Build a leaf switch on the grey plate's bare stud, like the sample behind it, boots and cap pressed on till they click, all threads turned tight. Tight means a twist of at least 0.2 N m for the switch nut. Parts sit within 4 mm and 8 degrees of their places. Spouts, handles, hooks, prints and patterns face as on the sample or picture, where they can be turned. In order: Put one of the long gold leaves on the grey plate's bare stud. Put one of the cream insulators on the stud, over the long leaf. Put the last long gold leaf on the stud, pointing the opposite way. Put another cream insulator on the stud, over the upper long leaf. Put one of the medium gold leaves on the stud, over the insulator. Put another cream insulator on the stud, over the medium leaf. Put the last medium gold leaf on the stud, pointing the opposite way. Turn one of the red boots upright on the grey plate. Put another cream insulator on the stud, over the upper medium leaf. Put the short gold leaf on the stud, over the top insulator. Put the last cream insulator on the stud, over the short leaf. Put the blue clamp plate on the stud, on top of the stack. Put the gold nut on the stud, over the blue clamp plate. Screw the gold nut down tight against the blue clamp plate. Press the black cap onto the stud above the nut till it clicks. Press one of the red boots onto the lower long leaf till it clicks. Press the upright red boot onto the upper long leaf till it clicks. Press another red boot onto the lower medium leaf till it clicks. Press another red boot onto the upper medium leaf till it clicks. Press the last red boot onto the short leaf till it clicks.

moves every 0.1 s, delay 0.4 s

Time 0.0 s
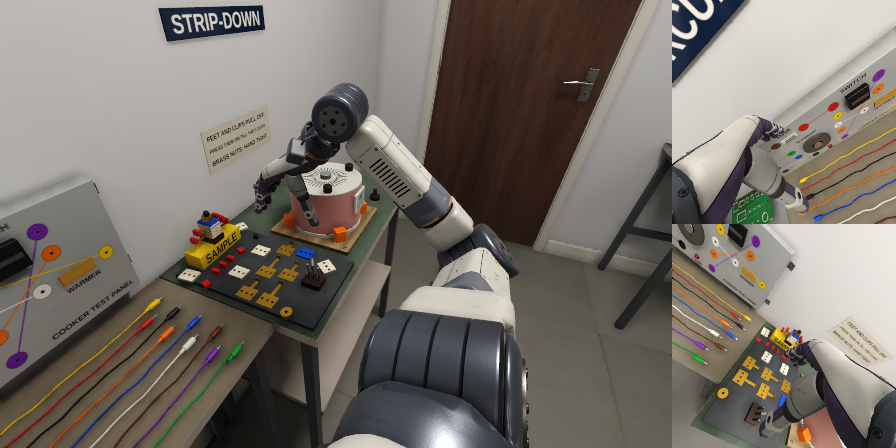C536 R475584379500600500409500542096t515488623i521606624m504606625r487607622l472604602e556589350 L371560296500600500591500458096t515512623i521394624m504394625r487393622l472396602e391543208 E435535

hold
R500498500 L500498500
R500494500e500494500 L500494500e500494500
R500489500e500489500 L500489500e500489500
R500484500e500484500 L500484500e500484500
R500479500e500480501 L500479500e500480500
R500475500e499476502 L500475500e501477501
R500477500e499478501 L500477500e500478501
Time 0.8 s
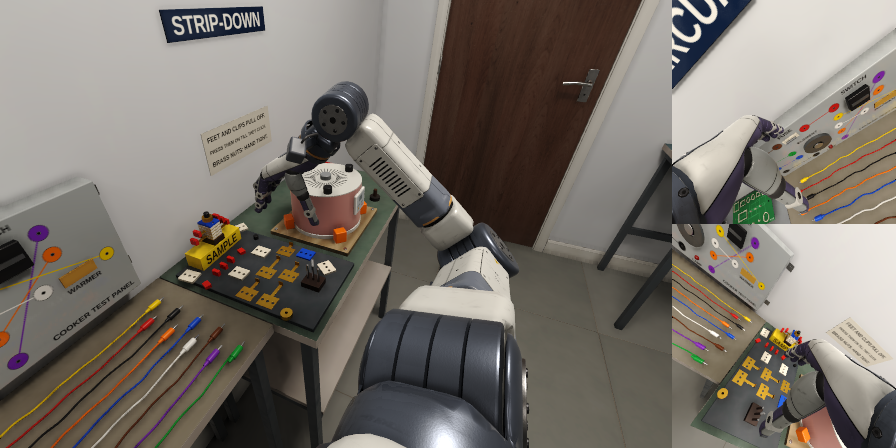C536 R475584379500600500409500542096t515488623i521606624m504606625r487607622l472604602e556589350 L371559296500600500591500458096t515512623i521394624m504394625r487393622l472396602e391543208 E435535

R500479500e500479500 L501479500e500479500
R500479500e500479500 L500479500e500479500
R500479499e500479500 L500479500e500479500
R500479500e500479500 L500478500e500479500
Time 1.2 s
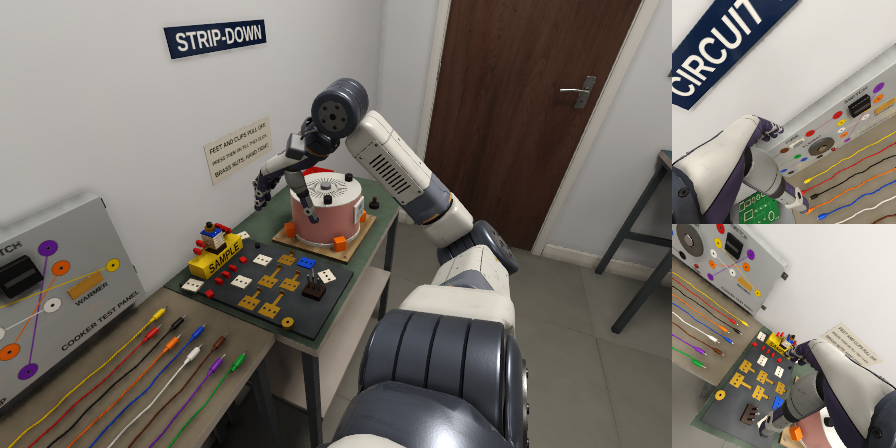C536 R475582379500600500409500542096t515488623i521606624m504606625r487607622l472604602e555588351 L371558296500600500591500458096t515512623i521394624m504394625r487393622l472396602e391542209 E435535

R500481500e500480499 L500480500e500480500
R500480500e500480499 L500480500e500480500
R500477500e500477500 L500478500e500478500
R500477500e500477500 L500478500e500477500
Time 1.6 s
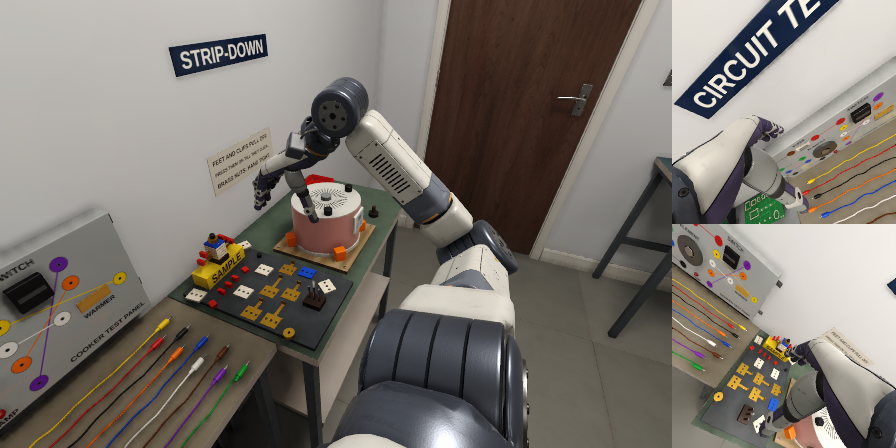C536 R475582379500600500409500542096t515488623i521606624m504606625r487607622l472604602e555588351 L371558296500600500591500458096t515512623i521394624m504394625r487393622l472396602e391542209 E435535

R500479500e501478500 L500479500e500478499
R500480500e500480500 L500480500e500479500
R500479500e500480500 L500479500e500479500
R500479500e500479500 L500478500e500479500
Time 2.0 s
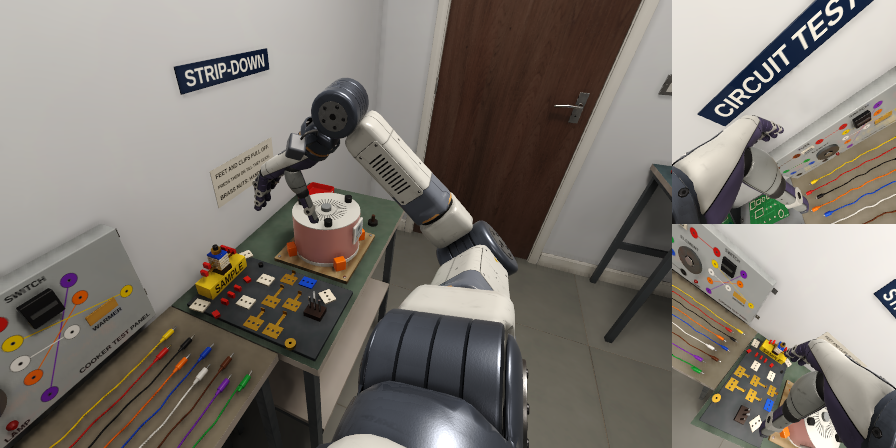C536 R475583379500600500409500542096t515488623i521606624m504606625r487607622l472604602e555588351 L371558296500600500591500458096t515512623i521394624m504394625r487393622l472396602e391542209 E435535

R500480500e500480500 L500479500e500480500
R500481500e500481500 L500481500e500481500
R500481500e500481500 L500482500e500481500
R500483500e501482499 L500484500e499482499
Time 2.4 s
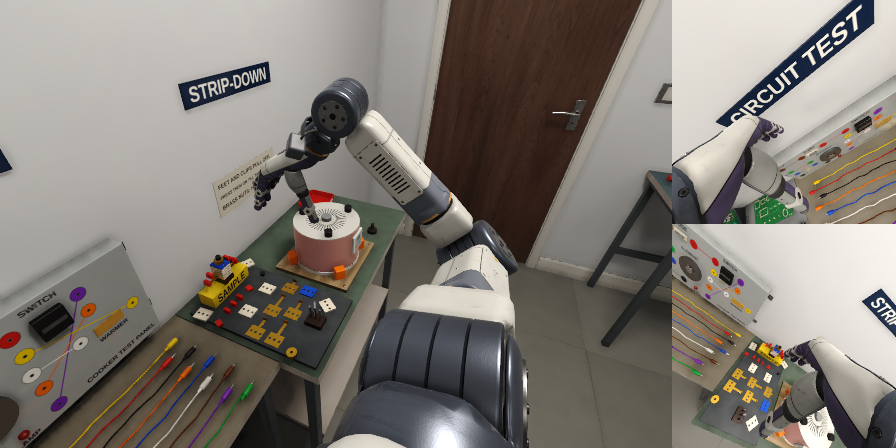C536 R475583379500600500409500542096t515488623i521606624m504606625r487607622l472604602e555589351 L371558296500600500591500458096t515512623i521394624m504394625r487393622l472396602e391543209 E435535

R500488500e501485497 L500488500e499485498
R500493500e501492498 L500493500
R500498500
hold
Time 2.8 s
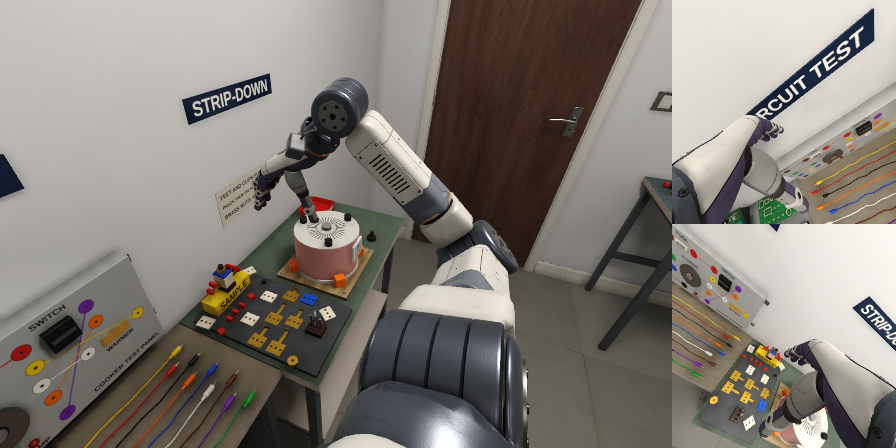C536 R475583379500600500409500542096t515488623i521606624m504606625r487607622l472604602e555588351 L371558296500600500591500458096t515512623i521394624m504394625r487393622l472396602e391542209 E435535

hold
hold
hold
B500498501
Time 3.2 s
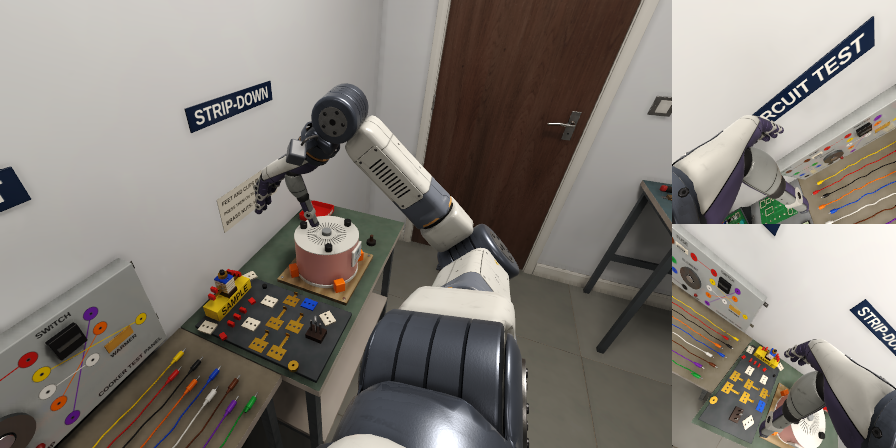C536 R475584379500600500409500542096t515488623i521606624m504606625r487607622l472604602e556589350 L371560296500600500591500458096t515512623i521394624m504394625r487393622l472396602e391543208 E435535

B500491504
B500482508
B500472512
B499464516
B499455520
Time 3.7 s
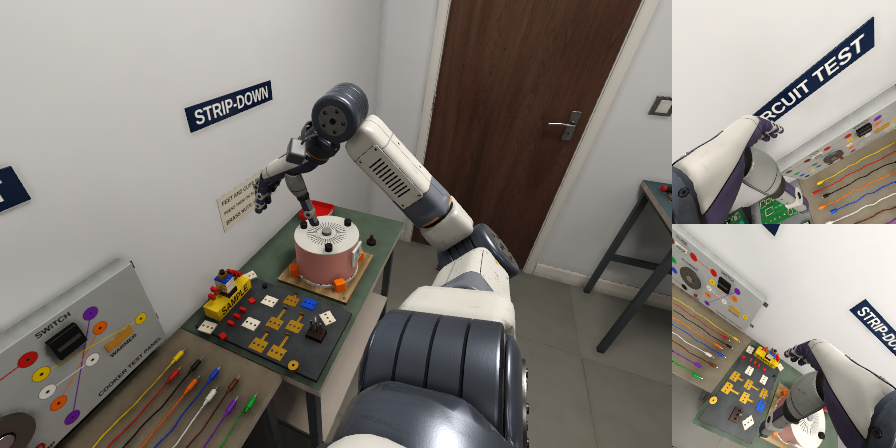C535 R475584379500600500409500542096t515488623i521606624m504606625r487607622l472604602e556589351 L371559296500600500591500458096t515512623i521394624m504394625r487393622l472396602e391543209 E435535

B499448523
B497443526
B495439528
B494435529
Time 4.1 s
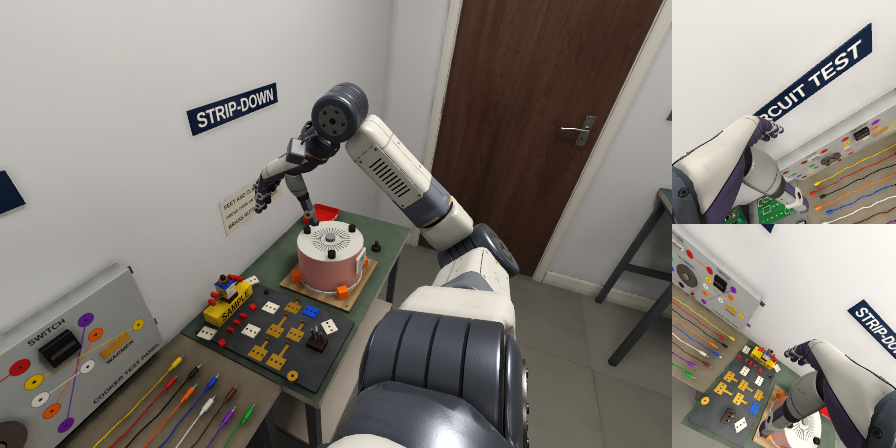C535 R475584379500600500409500542096t515488623i521606624m504606625r487607622l472604602e556589353 L371560296500600500591500458096t515512623i521394624m504394625r487393622l472396602e393543210 E435535

B492433530
B490433530
B490433530
B489436529
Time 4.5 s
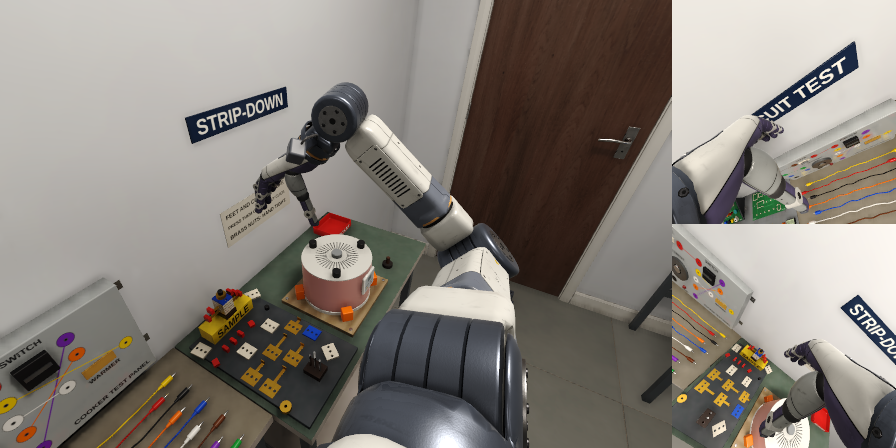C535 R475584379500600500409500542096t515488623i521606624m504606625r487607622l472604602e556589354 L371560296500600500591500458096t515512623i521394624m504394625r487393622l472396602e393543211 E435535

B487441527
B487445526
B488451523
B488459519
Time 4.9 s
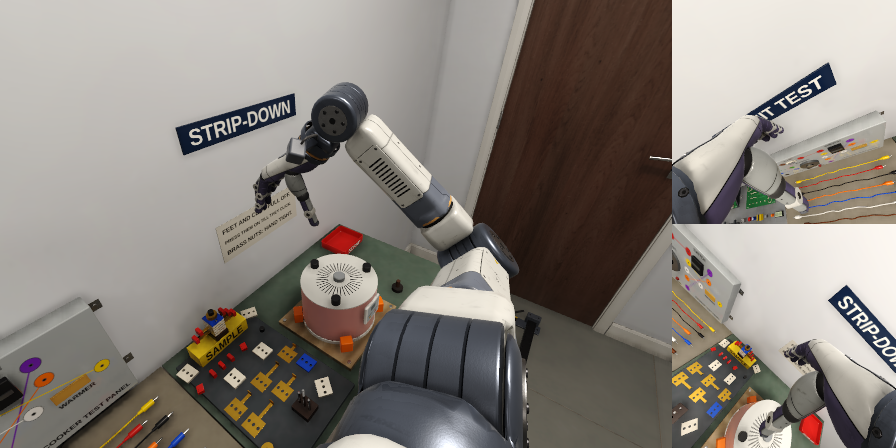C536 R475584379500600500409500542096t515488623i521606624m504606625r487607622l472604602e556589353 L371559296500600500591500458096t515512623i521394624m504394625r487393622l472396602e393543210 E435535

B489466516
B492474512
B495483508
B498492504
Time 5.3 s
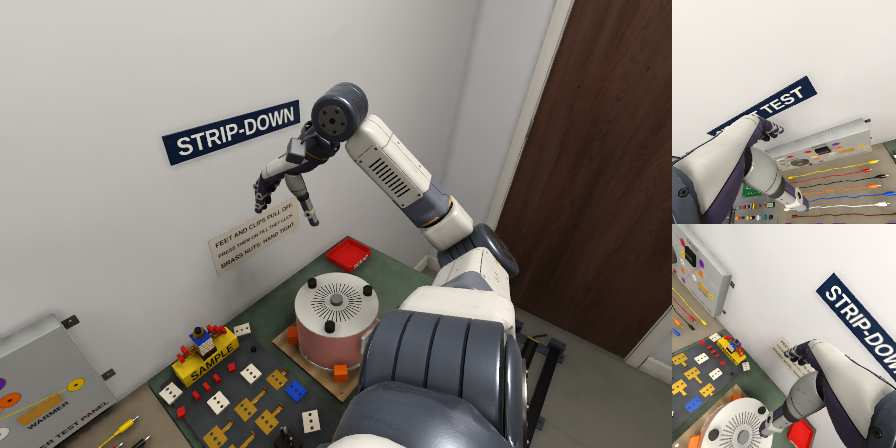C536 R475584378500600500409500542096t515488623i521606624m504606625r487607622l472604602e555589350 L371559296500600500591500458096t515512623i521394624m504394625r487393622l472396602e391543208 E435535

hold
hold
hold
hold
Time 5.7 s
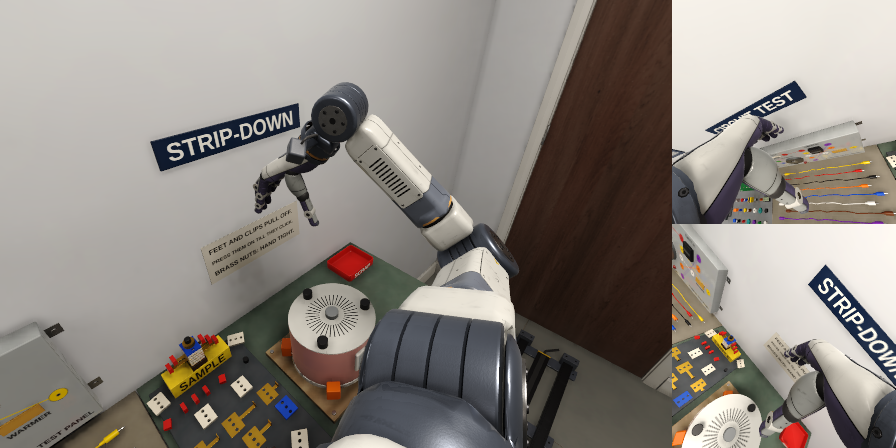C536 R475584378500600500409500542096t515488623i521606624m504606625r487607622l472604602e555589350 L371559296500600500591500458096t515512623i521394624m504394625r487393622l472396602e390543208 E435535

hold
hold
hold
hold
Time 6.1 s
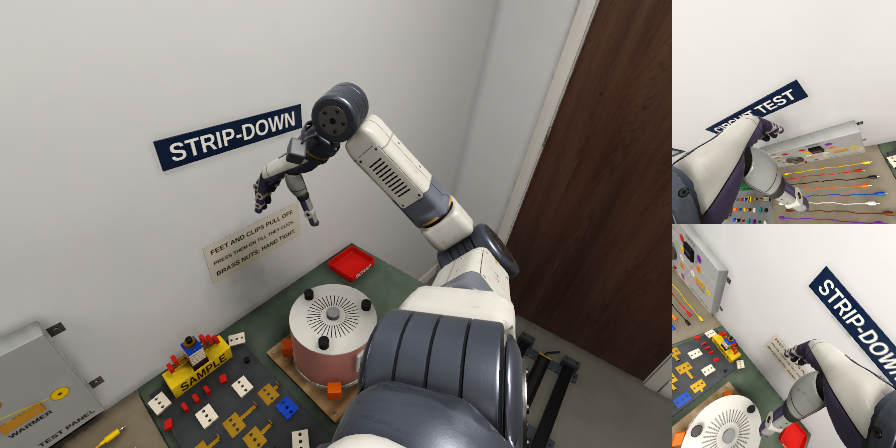C535 R475584379500600500409500542096t515488623i521606624m504606625r487607622l472604602e556589351 L371559296500600500591500458096t515512623i521394624m504394625r487393622l472396602e391543209 E435535

hold
hold
E504503
E524519
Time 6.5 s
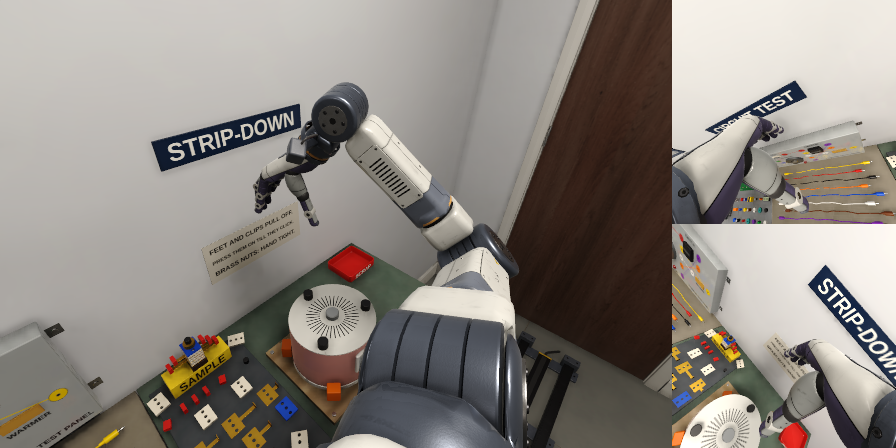C536 R475584379500600500409500542096t515488623i521606624m504606625r487607622l472604602e556589350 L371559296500600500591500458096t515512623i521394624m504394625r487393622l472396602e391543208 E435535

E554544
E584568
E600581
E596577
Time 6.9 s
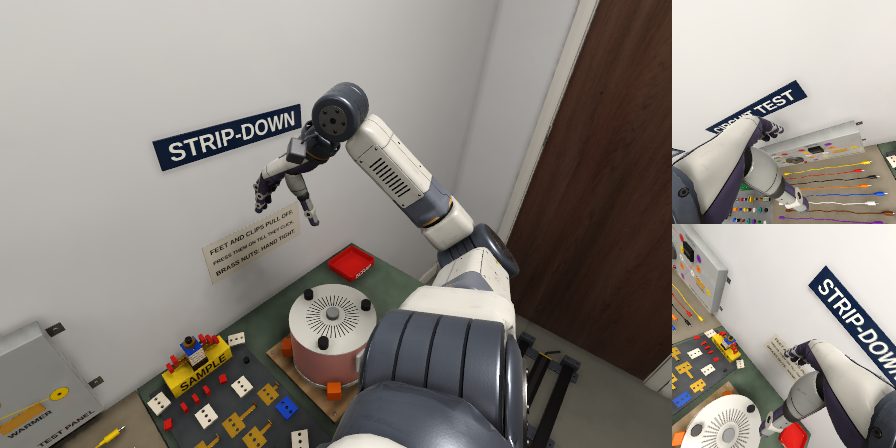C536 R476584379500600500410500543096t515488623i521606624m504606625r487607622l472604602e557589350 L372559298500600500590500457096t515512623i521394624m504394625r487393622l472396602e391543209 E435535

E571558
hold
hold
hold
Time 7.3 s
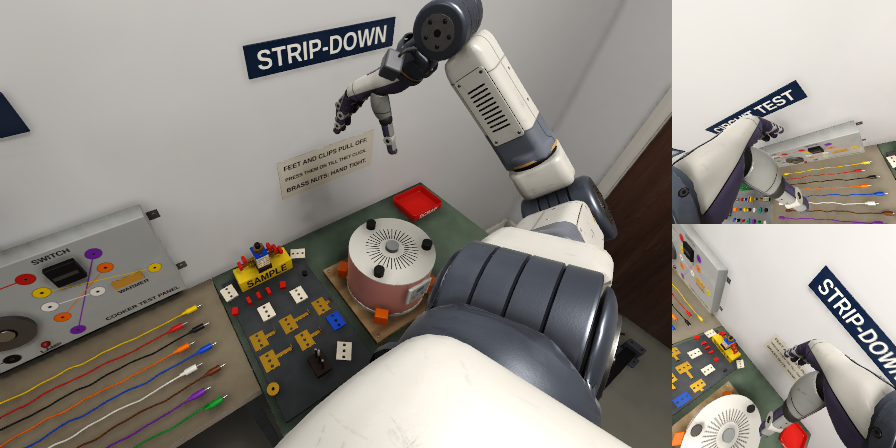C552 R529578380500600500430500571096t515488623i521606624m504606625r487607622l472604602e594583325 L403553338500600500571500429096t515512623i521394624m504394625r487393622l472396602e391537249 E455551

hold
hold
hold
hold
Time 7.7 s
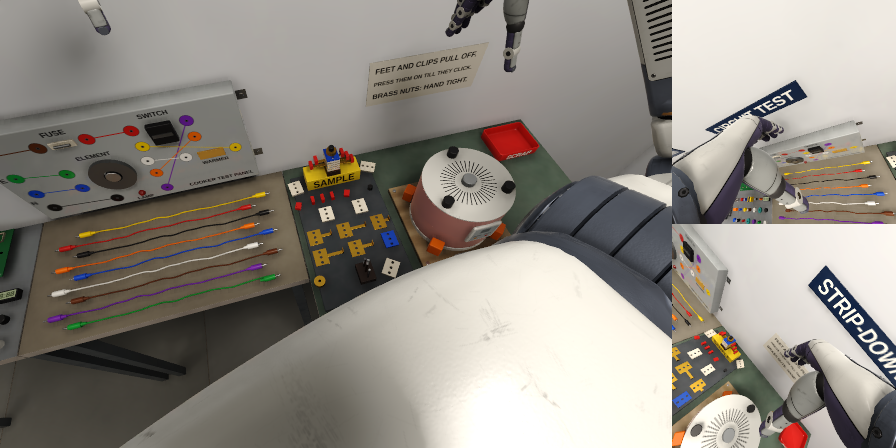C561 R556575374500600500444500583096t515488623i521606624m504606625r487607622l472604602e610580308 L424551356500600500556500417096t515512623i521394624m504394625r487393622l472396602e396534271 E466560

Rm500499500
Ri498500500m500485500r500492501l500499501
Ri496500500m500453485r500462496l502480507
Ri495500500m501445465r502437471l505448498
Rm502459453r502447450l507438471
Ri498500500m502483465r502475452l505460452
Rr501496473l502487463
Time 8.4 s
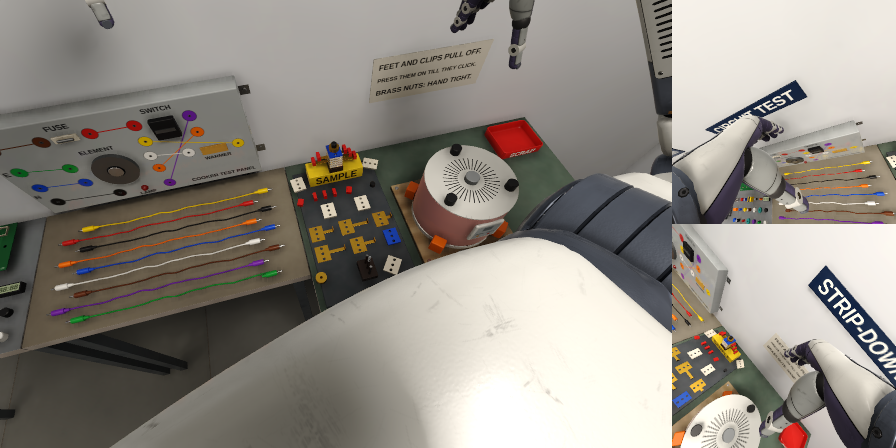C561 R556575374500600500444500583096t515488623i520606624m504596625r487601622l472603603e610580308 L425551357500600500556500417096t515512623i521394624m504394625r487393622l472396602e396534271 E466560

Rm501499495l500500483
hold
R498503499t500511501i500489501m500500499r500500499l500501497
R494508496
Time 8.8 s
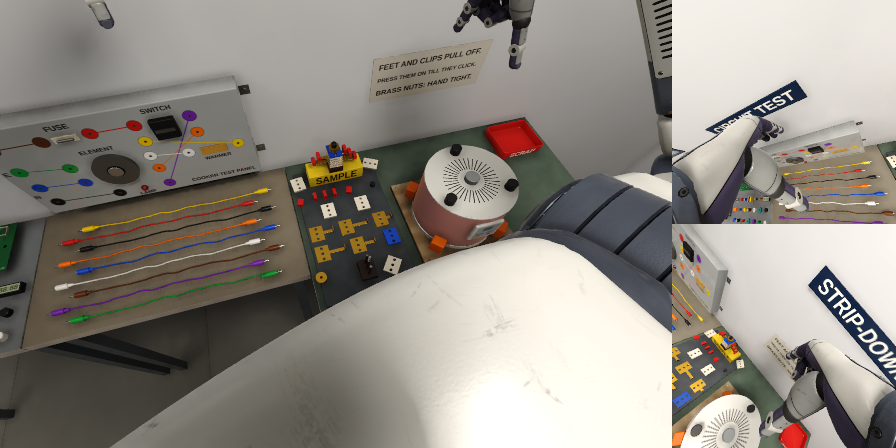C561 R556575374500600500444500583072t515488623i516605624m506544577r490540571l479538569e610580308 L425551357500600500556500417096t515512623i521394624m504394625r487393622l472396602e396534271 E466560

R487517492t500513500i500487500
R480526487500501500500t500510496i500487489
R473534483500503500500t500512490i500486484
R469540480500504500500t501512484i501489485
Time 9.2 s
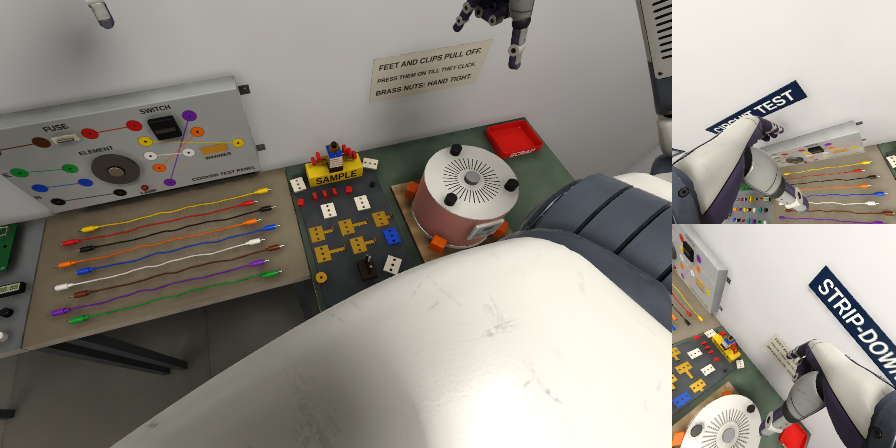C561 R555577373500600500444500583058t515496624i515596625m506544574r490540566l478539560e610581307 L425551357500600500556500417096t515512623i521394624m504394625r487393622l472396602e396534271 E466560

R466544478500505500500t501510486i500497492
R466545478500505500500t500505492i500497497
R466544479500505501500t500503497
R466544478500505501500i501496500
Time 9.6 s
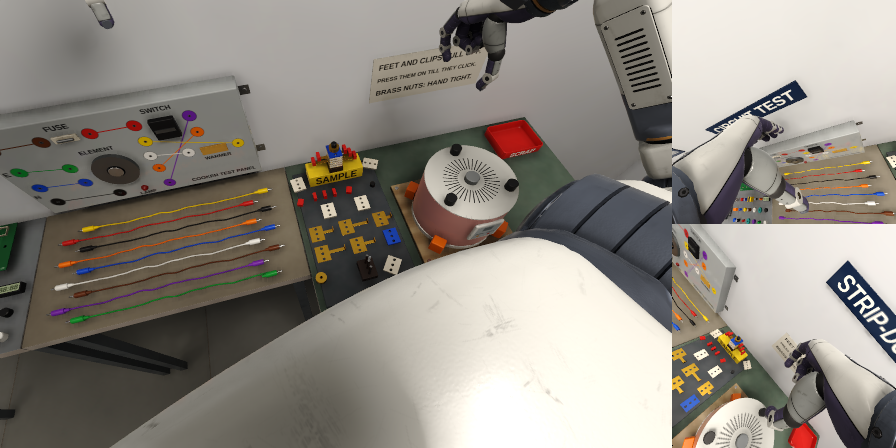C561 R546588367500600500447500585037t515510618i516580612m506544574r490540566l478539559e610588302 L425551357500600500556500417096t515512623i521394624m504394625r487393622l472396602e396534271 E466560

R466543478500505500500t500505499i501493499m500500498r500500498l501500499
R466544479500505500500t500502500i500499500m499500500r500500499l501500500
R466544479500505500500t499500500i500502500m500500501r500500501
R466544478500505501500t500498500m500500501r500500501
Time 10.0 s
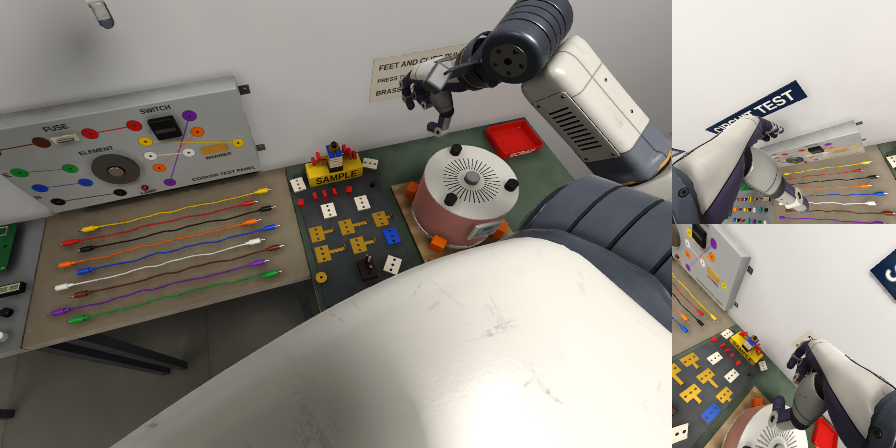C561 R531608358500600500453500588027t516518607i516576607m506544574r490540566l478539559e608593299 L425551357500600500556500417096t515512623i521394624m504394625r487393622l472396602e396534271 E466560

R466544478500505501500t500499500
R466545478500505500500
R467545479500505499500
R468546479500505500500
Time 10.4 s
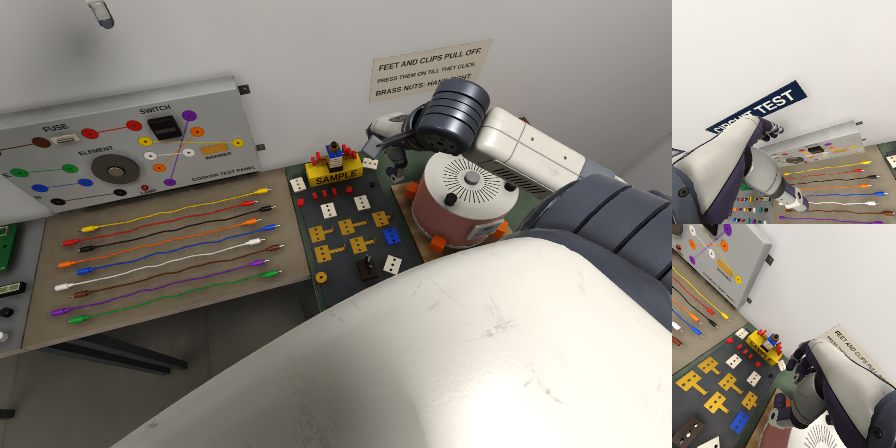C561 R517627349500600500460500592024t516520606i517574607m506544574r490540566l479539559e601602299 L425551357500600500556500417096t515512623i521394624m504394625r487393622l472396602e396534271 E466560

R470548481500505500500
R475552484500504500500
R481552488501503500500
R487550491
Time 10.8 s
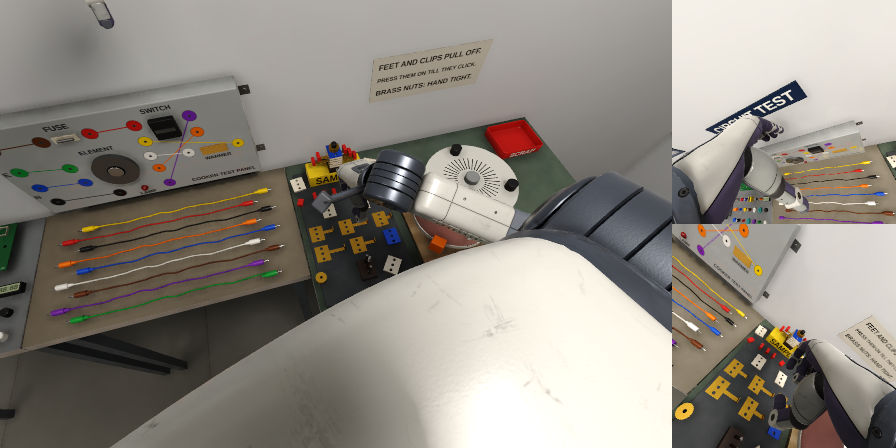C561 R502646340500600500468500595025t516519606i517575607m506544574r490540566l479539559e587618292 L425551357500600500556500417096t515512623i521394624m504394625r487393622l472396602e396534271 E466560

R493541495500501500500e493505490
R497531498e497502496
R499518500
R500507500
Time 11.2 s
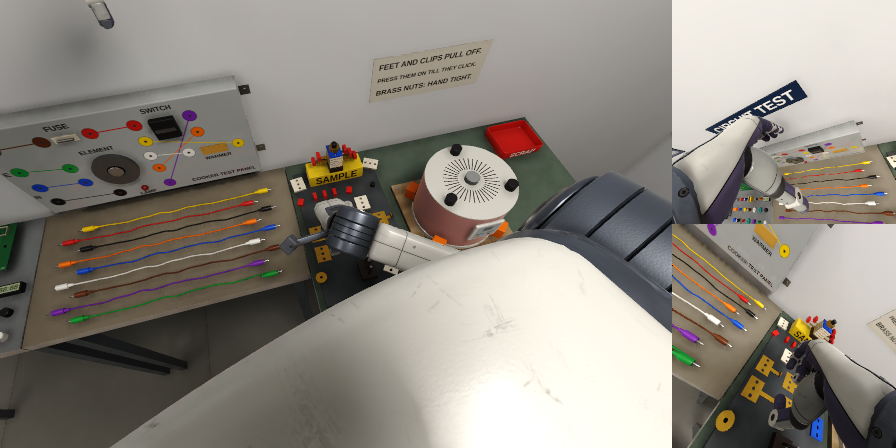C561 R492668333500600500473500596025t516519606i517575607m506544574r490540566l479539559e577625282 L425551357500600500556500417096t515512623i521394624m504394625r487393622l472396602e396534271 E466560

hold
hold
hold
R500502500t500499500i499501500
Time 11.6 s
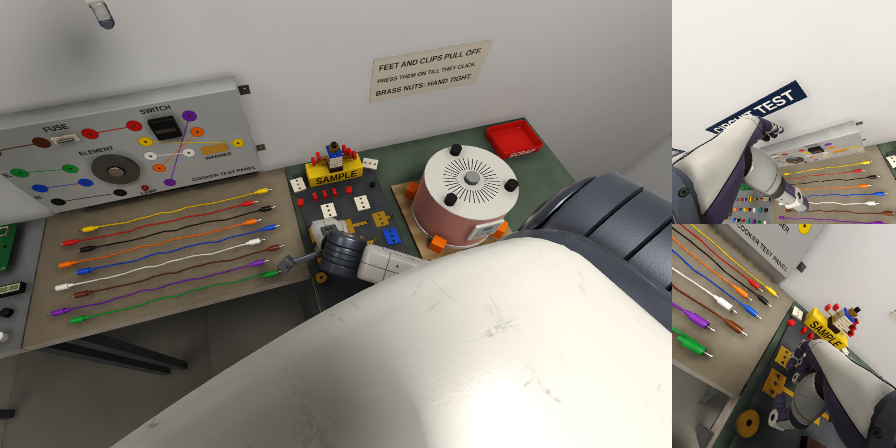C561 R490680332500600500473500596025t516519606i517575607m506544574r490540566l479539559e576626281 L425551357500600500556500417096t515512623i521394624m504394625r487393622l472396602e396534271 E466560

R501506501500501501500
R501510501
R501511500
R500509500
R500506500
